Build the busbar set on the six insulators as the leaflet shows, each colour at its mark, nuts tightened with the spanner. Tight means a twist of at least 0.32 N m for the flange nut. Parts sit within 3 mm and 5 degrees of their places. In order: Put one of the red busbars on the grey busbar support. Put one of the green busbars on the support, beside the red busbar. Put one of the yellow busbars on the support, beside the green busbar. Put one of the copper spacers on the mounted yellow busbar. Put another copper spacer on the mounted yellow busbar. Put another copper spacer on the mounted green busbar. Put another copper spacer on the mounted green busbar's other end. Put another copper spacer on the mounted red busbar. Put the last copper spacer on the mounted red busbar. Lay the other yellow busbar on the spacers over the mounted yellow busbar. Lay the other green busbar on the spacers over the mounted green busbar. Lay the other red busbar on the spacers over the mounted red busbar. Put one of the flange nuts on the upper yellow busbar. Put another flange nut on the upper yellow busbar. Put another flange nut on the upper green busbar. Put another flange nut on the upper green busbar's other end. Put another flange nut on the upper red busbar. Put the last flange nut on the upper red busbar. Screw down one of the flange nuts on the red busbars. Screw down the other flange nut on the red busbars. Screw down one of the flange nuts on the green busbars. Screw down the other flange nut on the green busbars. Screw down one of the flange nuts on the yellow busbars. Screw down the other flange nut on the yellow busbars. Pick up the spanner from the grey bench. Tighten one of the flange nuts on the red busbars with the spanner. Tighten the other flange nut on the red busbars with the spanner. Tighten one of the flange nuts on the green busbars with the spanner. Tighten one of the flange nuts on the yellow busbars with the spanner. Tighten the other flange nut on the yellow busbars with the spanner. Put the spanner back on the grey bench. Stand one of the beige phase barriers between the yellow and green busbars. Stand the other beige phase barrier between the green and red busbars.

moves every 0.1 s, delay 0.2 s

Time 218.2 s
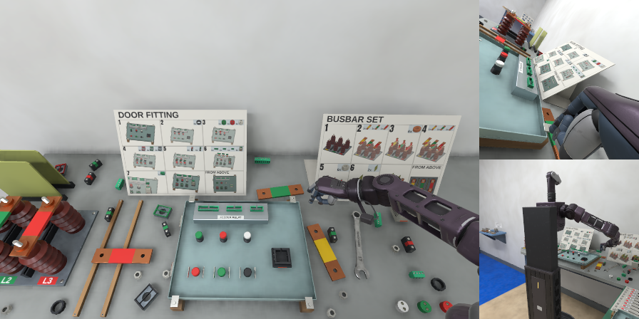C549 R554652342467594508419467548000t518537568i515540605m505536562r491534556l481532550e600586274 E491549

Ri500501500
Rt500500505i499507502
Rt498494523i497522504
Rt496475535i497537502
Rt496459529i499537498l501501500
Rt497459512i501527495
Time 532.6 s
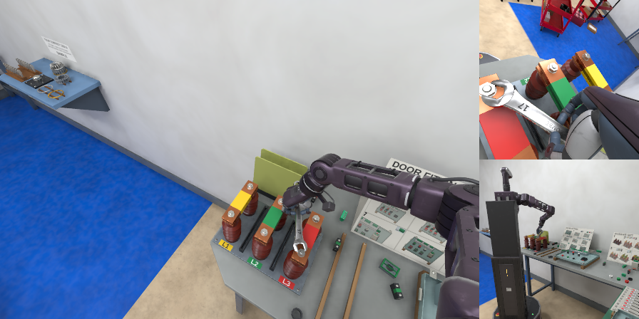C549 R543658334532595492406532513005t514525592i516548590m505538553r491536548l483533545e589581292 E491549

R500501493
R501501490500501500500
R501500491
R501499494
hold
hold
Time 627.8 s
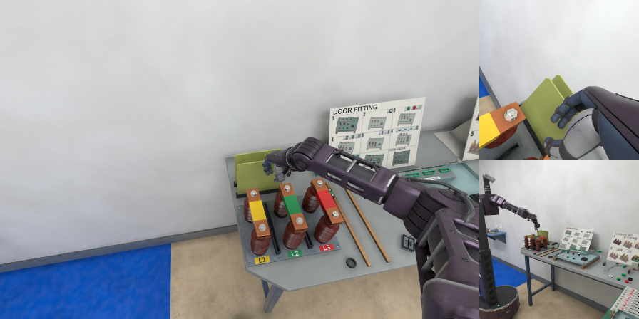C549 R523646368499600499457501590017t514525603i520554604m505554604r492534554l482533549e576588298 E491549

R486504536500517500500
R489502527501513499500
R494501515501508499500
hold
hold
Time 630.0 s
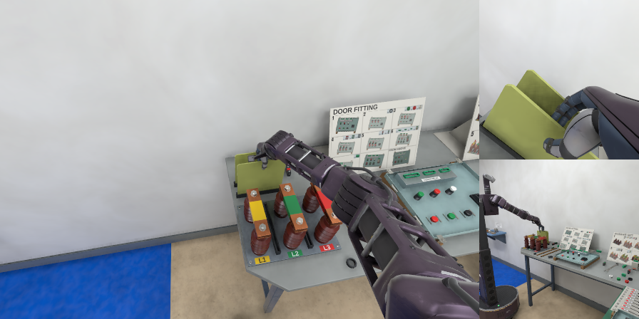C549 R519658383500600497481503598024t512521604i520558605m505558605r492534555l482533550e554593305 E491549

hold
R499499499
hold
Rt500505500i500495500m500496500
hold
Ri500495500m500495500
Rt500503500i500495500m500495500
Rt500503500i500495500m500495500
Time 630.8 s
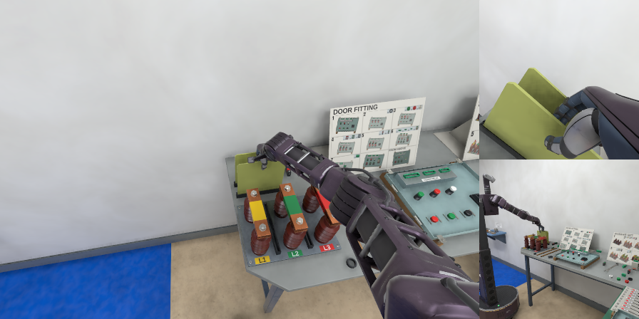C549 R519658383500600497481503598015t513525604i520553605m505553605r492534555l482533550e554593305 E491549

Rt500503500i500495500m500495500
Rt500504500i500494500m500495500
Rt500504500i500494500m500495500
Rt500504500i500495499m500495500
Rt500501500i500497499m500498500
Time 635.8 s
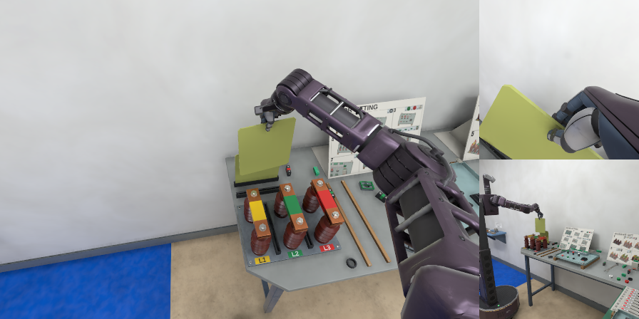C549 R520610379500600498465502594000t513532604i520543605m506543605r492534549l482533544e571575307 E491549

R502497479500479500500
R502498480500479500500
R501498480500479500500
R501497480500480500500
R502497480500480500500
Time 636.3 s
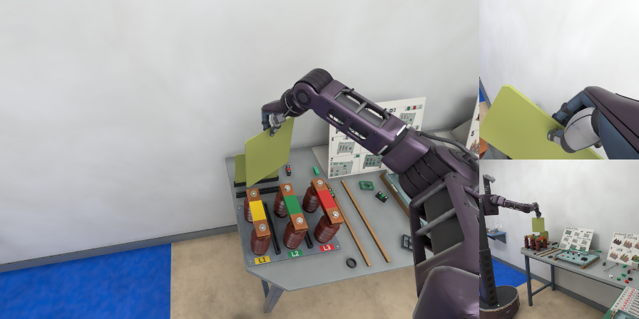C549 R521609370501600499437502578000t513532604i520543605m506543605r492534549l482533544e579573303 E491549

R502497480500480500500
R502497479500480501500
R501497479500479501500
R502498479500479500500
R502498480500479500500
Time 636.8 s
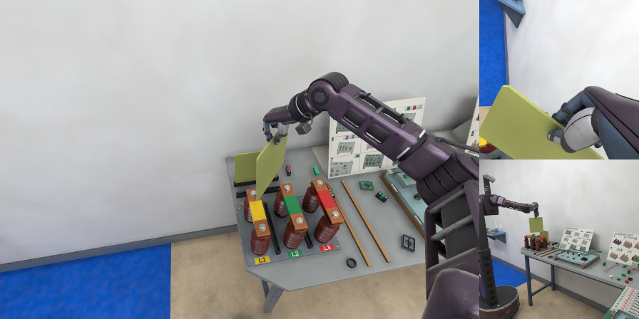C549 R522608361501600500414501552000t513532604i520543605m506543605r492534549l482533544e584573299 E491549

R502497480500480500500
R501497480500480500500
R501497479499479500500e505495497
R501498479499479500500e506490498
R502500481500480500500e506488499
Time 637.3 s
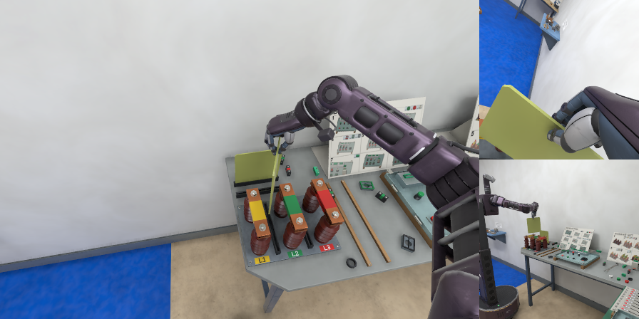C549 R524608350500600500401500514000t513532604i520543605m506543605r492534549l482533544e587573298 E491549

R502504482500482500500e505492498
R501511485500485500500e502500498
R500519488500489500500e500506498
R500528492500493500500e499511497
R500535494500495500500e497515497
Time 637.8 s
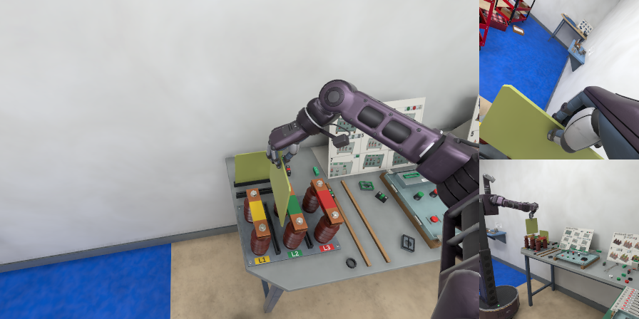C549 R525612344500600500401500489000t513532604i520543605m506543605r492534549l482533544e588571297 E491549

R499540497e495517497
R498545498e494518497
R499546499e492519498
R499546499
R499540499
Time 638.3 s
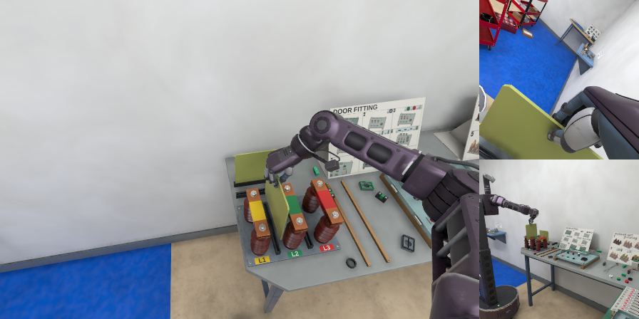C549 R525636342500600500401500485000t513532604i520543605m506543605r492534549l482533544e585580296 E491549

R499533498
R499519498
hold
R499499499
hold
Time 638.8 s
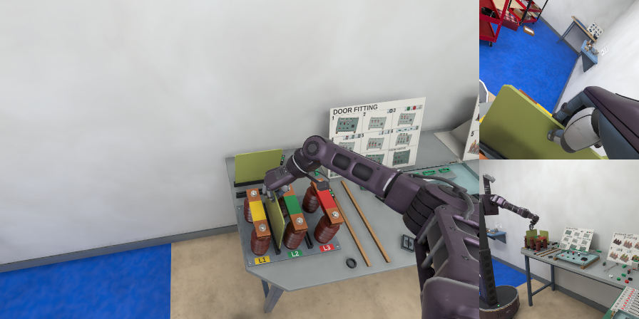C549 R525648342500600500401500485000t513532604i520543605m506543605r492534549l482533544e582586295 E491549

hold
R500499499
hold
R500500499
R500500499
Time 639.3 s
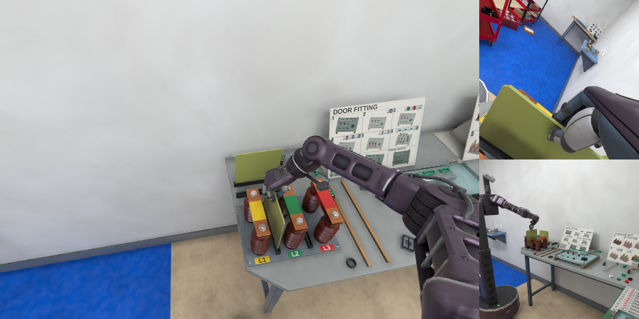C549 R525648342500600500401500485000t513532604i520543605m506543605r492534549l482533544e582586295 E491549

hold
R500500499
hold
hold
R499499498500501500500
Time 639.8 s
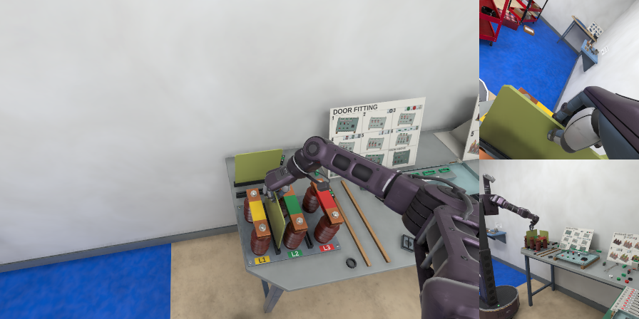C549 R525648343500600500401500485000t513532604i520543605m506543605r492534549l482533544e582587295 E491549

hold
hold
hold
hold
hold
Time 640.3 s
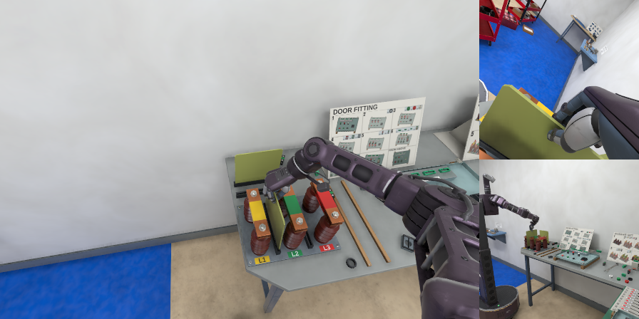C549 R525649342500600500401500486000t513532604i520543605m506543605r492534549l482533544e582587295 E491549

R499500499500499500500
R499501498
R499504498
R499506498
R499504499
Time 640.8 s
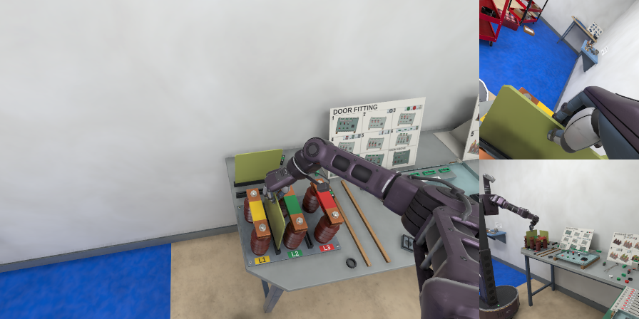C549 R525650342500600500401500485000t513532604i520543605m506543605r492534549l482533544e581587295 E491549

hold
hold
hold
R501502499
R503505500
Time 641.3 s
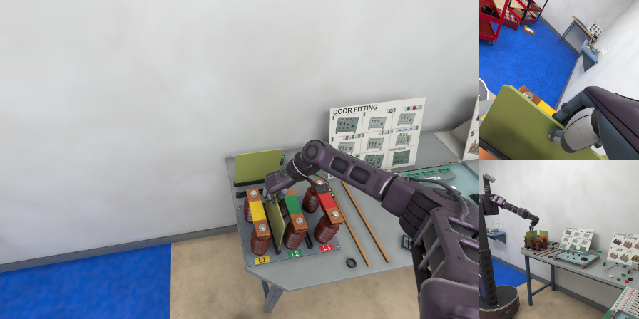C549 R525651342500600500401500485000t513532604i520543605m506543605r492534549l482533544e581588295 E491549

R504508501
R504508501
R502507499
R501506499
hold
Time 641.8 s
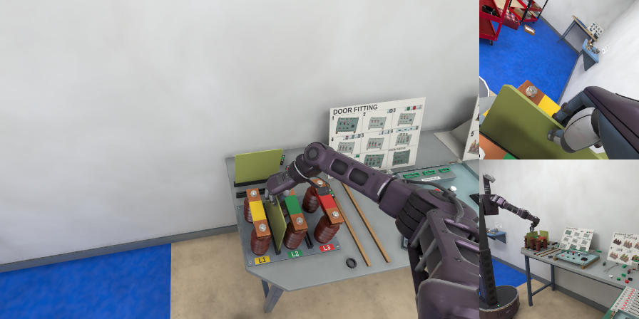C549 R527655343500600500401500485000t513532604i520543605m506543605r492534549l482533544e580590294 E491549

hold
hold
Rt503519491i497490495m498491495
hold
hold
Rm501491495
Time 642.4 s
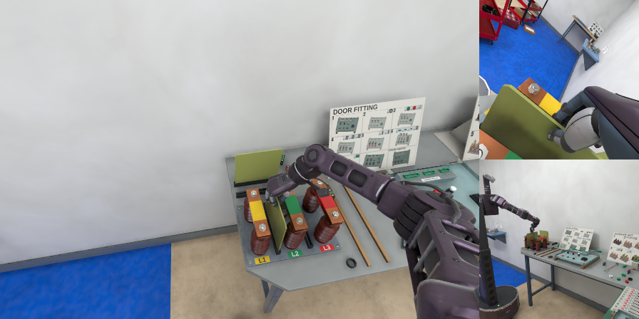C549 R527656343500600500401500485000t513532604i520543605m504543605r492534549l482533544e579590295 E491549

hold
Rt502512496i498494498m501494497
hold
Rt502498500i500501500m500501500
Rt503499500
Rt504499500i500501500m500501500
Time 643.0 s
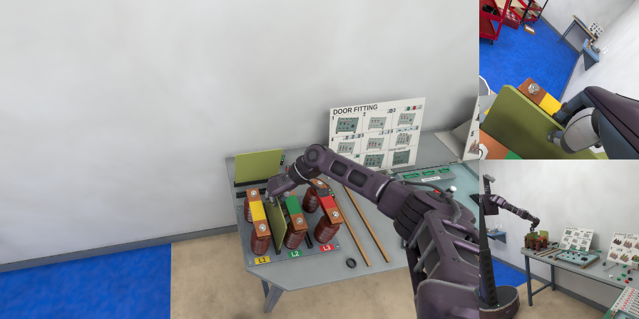C549 R527656343500600500401500485000t513531604i520543605m504543605r492534549l482533544e579590295 E491549

Rt503499500i500501500m500501500
R499500498i500501500
Rt499499499i500501500m500501500
Rt498499499i500501500m500501500
Rt497497500i500501500m500501500
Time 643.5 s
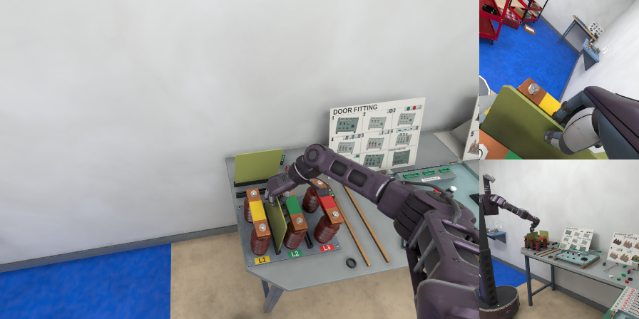C549 R527656343500600500401500485004t516528604i520545605m505545605r492534549l482533544e579590295 E491549

Rt498496501i500501500m500501500
Rt499496501i500501500m500501500
Rt499496501i500501500
Rt499496500i500501500m500501500
Rt499496500i500501500
R499498499t499496500i500501500m500501500
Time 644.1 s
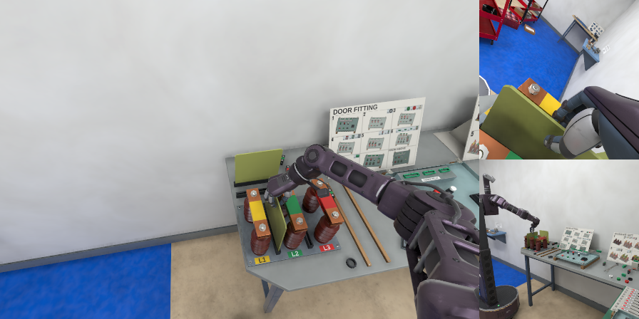C549 R527656343500600500401500485011t513523605i520547605m505547605r492534549l482533544e579590295 E491549

R499492499i500501500m500501500
R499485499i500501500
R499479499i500501500m500501500
R499476499i500501500
R499473499i500501500m500501500
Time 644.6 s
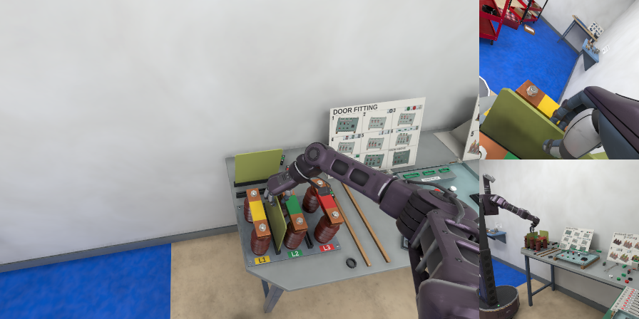C549 R527651343500600500401500485017t512518605i520548605m505549605r492534549l482533544e581588295 E491549

R499472499i500501500
R499480499i500501500m500501500
Ri500501500
Ri500501500m500501500
R499500499i500501500
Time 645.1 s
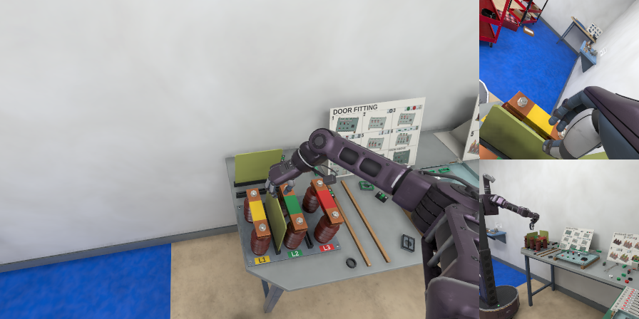C549 R527641343500600500401500485019t512518605i520550605m505550605r492534549l482533544e584584295 E491549

Ri500501500m500501500
Ri500501500
Ri500501500m499501500 B501501500
Ri500501500 B508506502
Rm499501500 B520514504
Ri500501500m500501500 B532523507
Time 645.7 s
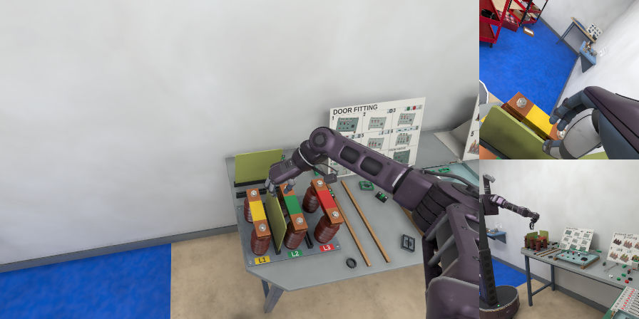C549 R527641343500600500401500485021t512518605i520551605m504551605r492534549l482533544e583584296 E491549

Rm500501500 B538528508
Ri500501500m500501500 B536526508
Rm500501500 B527519505
Ri500501500m500501500 B513509502
Rm500501500
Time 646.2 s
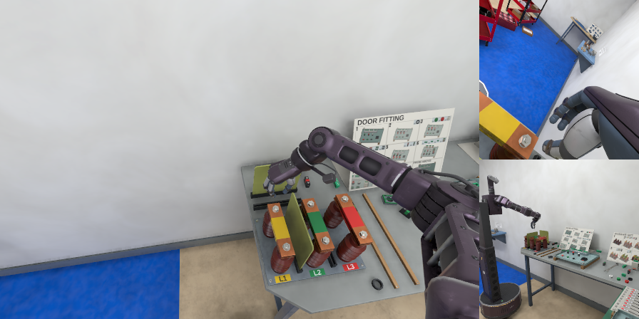C549 R528641342500600499401500485022t512518605i520553605m504553605r492534549l482533544e587584292 E491549

Ri500501500m500501500
Rm500501500
Ri500501500m500501500
Rm500501500
Ri500501500m500501500
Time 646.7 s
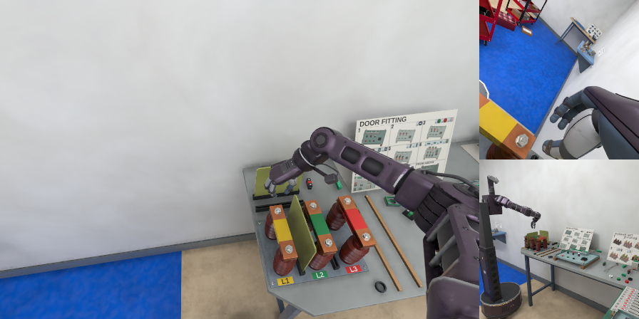C549 R527641343500600500401500485023t512518605i520554605m504554605r492534549l482533544e583584296 E491549

Rm500501500
Ri499501500m500501500
Rm500501500
Ri499501500m500501500
Rt500503500i500502500m502502500r500499504l499501505
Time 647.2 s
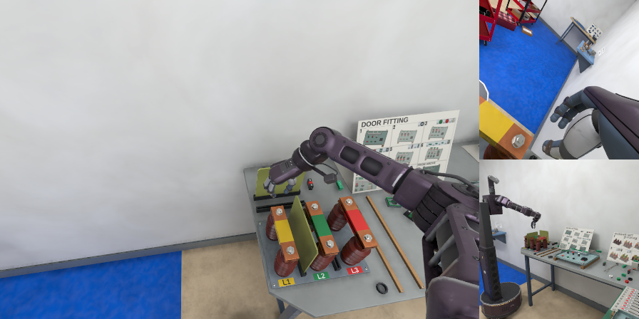C549 R527641343500600500401500485025t512518605i519555605m504556605r492534549l482533544e584584295 E491549

R500500503500505500500l500500506
R501501507500511500500m501501500l500501504
R503502512500516500500r500500502l500500502
R503502514500518500500r500500502
R503502515501520500500
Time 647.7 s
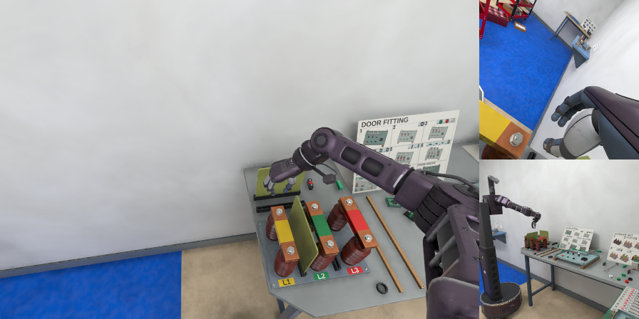C549 R528642346500600500400500497024t512521605i520557605m505558605r492533553l482533550e585584294 E491549

R502502515501520500500r500500502
R502502515501520500500
R503503515500520500500
R503503514500520500500
R502503514500520500500
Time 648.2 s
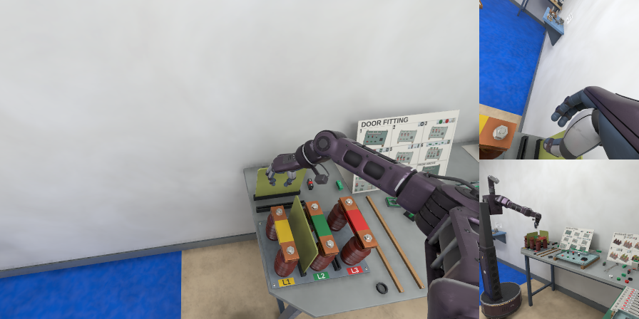C549 R530643354499600500405499531024t512521605i520557605m505558605r492533555l482533550e585585293 E491549

R502502514501520500500
R502502515501520500500
R503502515501520500500
R503502515501520500500e498498503
R502502515501520500500
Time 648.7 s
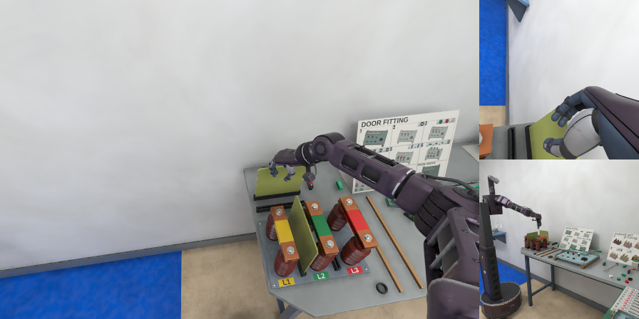C549 R532645362499600501421499562024t512521605i520557605m505558605r492533555l482533550e585585294 E491549

R502502515501520500500
R502502515500520500500
R503502515500520500500
R502502515501520500500
R503503515501520500500
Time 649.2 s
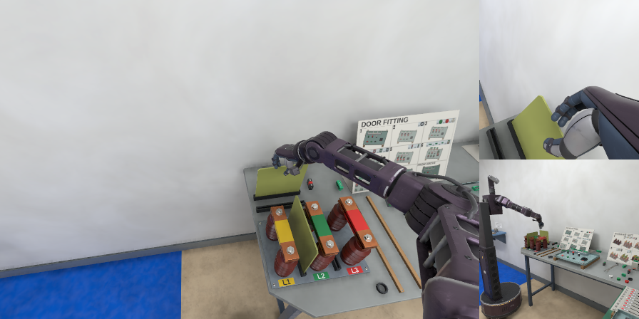C549 R533646370499600501447499585024t512521605i520557605m505558605r492533555l482533550e582586296 E491549

R503503514501520500500
R503502514500520500500
R501502512500517500500
R501501509500513500500
R500501504501508499500
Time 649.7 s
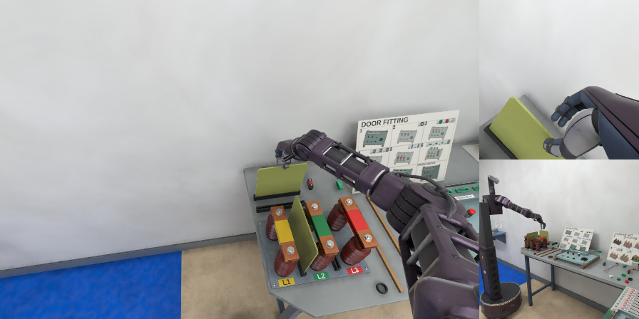C549 R535647377499600502478498597024t512521605i520557605m505558605r492533555l482533550e575589298 E491549

R500500501
hold
hold
hold
R501507497
R503514495500499500500
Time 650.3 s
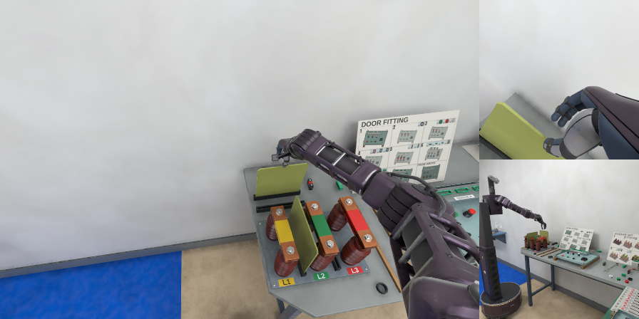C549 R535648379500600503485498599024t512521605i520557605m505558605r492533555l482533550e574590298 E491549

R503517495
R502515497
R500515498500500500500
R499514499
R498508499
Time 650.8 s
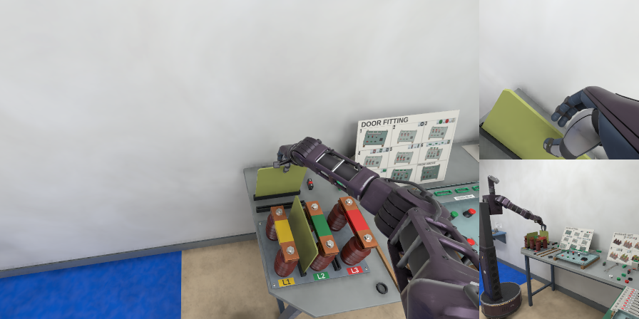C549 R537655378500600502484498599024t512521605i520557605m505558605r492533555l482533550e572593297 E491549

hold
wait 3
R500500499
hold
hold
hold
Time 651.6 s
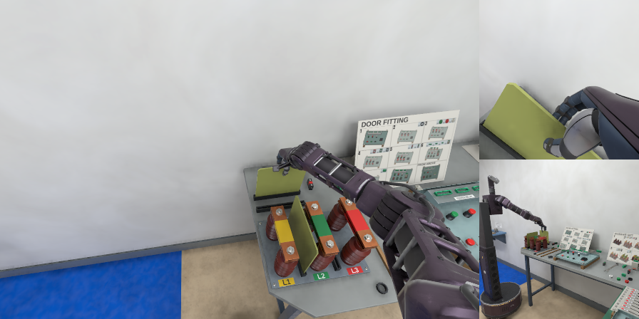C549 R537658378500600502484498599024t512521605i520557605m505558605r492533555l482533550e571594297 E491549

Rt500506500i500495500m500495500
hold
Rt500505500i500495500m500495500
Rt500505500i500495500m500495500
Rt500505500i500495500m500495500
Rt500505500i500495500m500495500
Rt500505500i500494500m500495500
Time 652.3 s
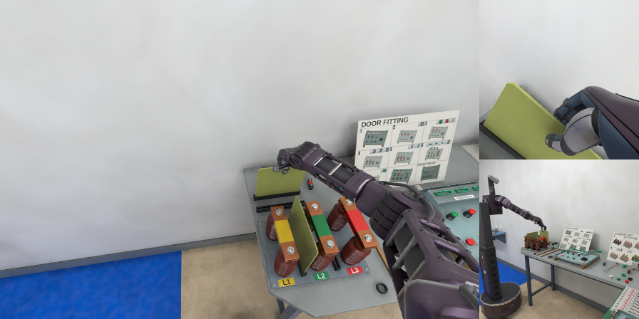C549 R537658378500600502484498599009t512528605i520550606m505550605r492533555l482533550e571594297 E491549

Rt500505500i500494500m500495500
Rt500502499i500497499m500499499
Rt502515494i498494497m500495497r500501499l501500499
Rt504527486i497488493m499489493r500500498l501500498
Rt505534481i496486492m499487492r500500497
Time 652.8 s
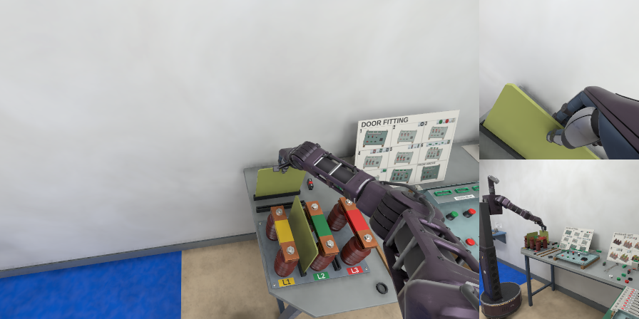C549 R537658378500600502484498599001t512531605i520544606m505545605r492533555l482533550e571594297 E491549

Rt505532481i496485491m499487492l500500498
Rt506532482i494483491m499486492r500500498
hold
hold
Rt505532482i497483492
